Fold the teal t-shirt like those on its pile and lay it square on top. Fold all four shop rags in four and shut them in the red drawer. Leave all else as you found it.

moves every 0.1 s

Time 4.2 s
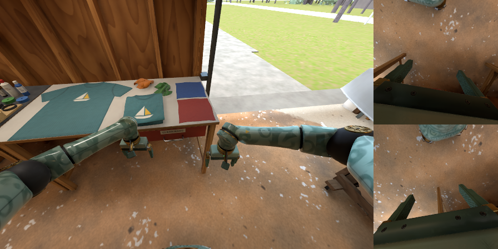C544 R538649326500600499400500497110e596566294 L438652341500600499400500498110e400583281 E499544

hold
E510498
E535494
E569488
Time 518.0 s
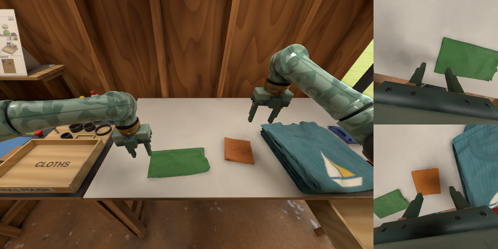C540 R571586350500600500600500491066e603553289 L456608326507600500599493510045e392544287 E500540

L517538505500501497500
L515535505501501497500
L510525503
L504514500
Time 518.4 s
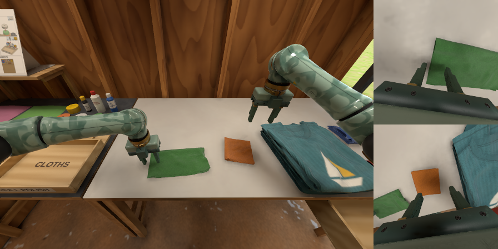C540 R571586350500600500600500491066e603553289 L462622328510599500599490509045e397553290 E500540

L501508500
L500507500
L500507500
L500508499500500500496
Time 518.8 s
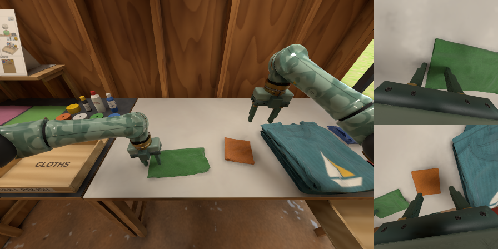C540 R571586350500600500600500491066e603554289 L462625329510599501599490509045e397555290 E500540

L500508499500500499500
L502508499500500498494
L504508500
L506508500500500497495
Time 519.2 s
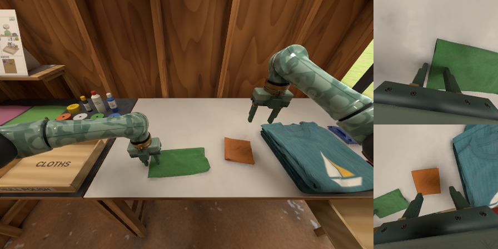C540 R571586350500600500600500491066e603554289 L462625329509600501599491509039e398555291 E500540

L506508500
L508507500500500496493
L509507500
L511507500500500495493
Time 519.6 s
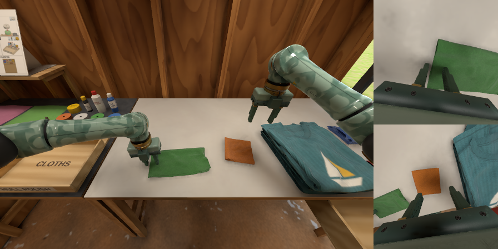C540 R571586350500600500600500491066e603554289 L462625329509600501599491509034e398555291 E500540

L511507500
L510507500501500495494
L511507500
L510507501500501495491e500504499
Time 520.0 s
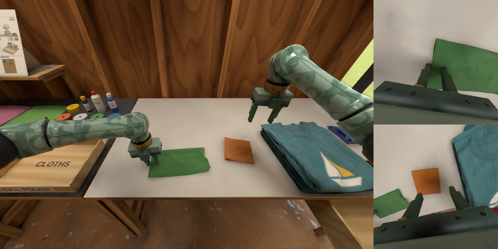C540 R571586350500600500600500491066e603554289 L463625329510600501599490509028e398555291 E500540

L510507501500501495490
L508507501
L509507501501500496500
L509506501501500495492
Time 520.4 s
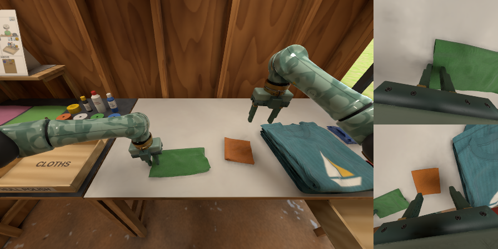C540 R571586350500600500600500491066e603554289 L464626329511599501599489509022e399555291 E500540

L510506501500500495490
L507506501500500496492
L507506501
L505506501501501498495
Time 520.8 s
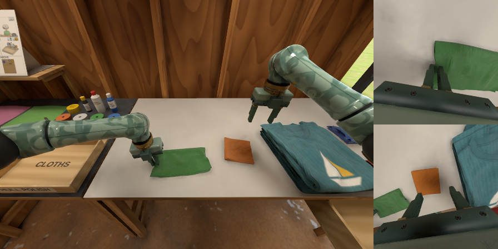C540 R571586350500600500600500491066e603554289 L465626329514599501599486509010e398556291 E500540

L505506501501501498495
L503506500500500499495
L503506500500500499495
hold
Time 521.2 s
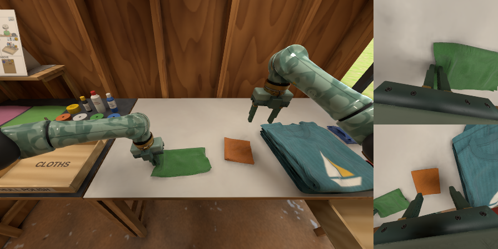C540 R571586350500600500600500491066e603554289 L466626329515599501598485508009e398556291 E500540

hold
hold
hold
hold
L503500500499500503500
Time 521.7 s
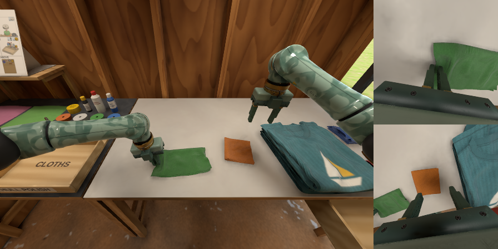C540 R571586350500600500600500491066e603554289 L466626329516599502598484508009e398556291 E500540

L505493500499500506500
L506489500499500508500
L505486500500500508500
L505483499500499508500
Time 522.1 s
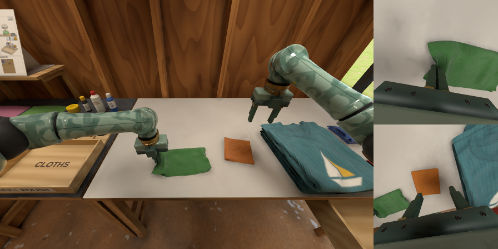C540 R571586350500600500600500491066e603554289 L468621329505600501600495508003e403552294 E500540

L505484499499500507500
L503490500499500504500
hold
hold
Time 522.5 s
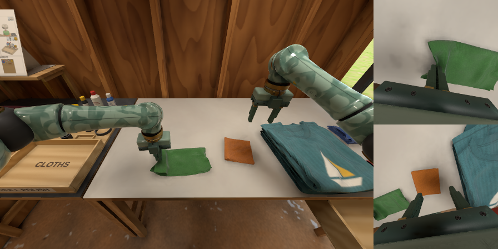C540 R571587350500600500600500491066e603554289 L469617329500600500600500509003e407548296 E500540

hold
hold
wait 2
L501500499
hold
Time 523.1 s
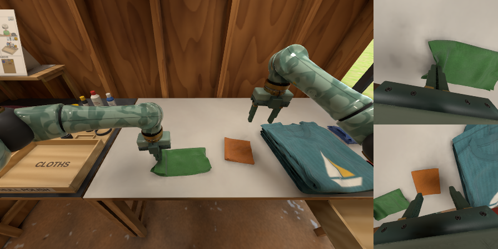C540 R571587350500600500600500491066e603554289 L470617329500600500600500509003e407548296 E500540

hold
hold
hold
L505492500501500500500
L510484500502500500500
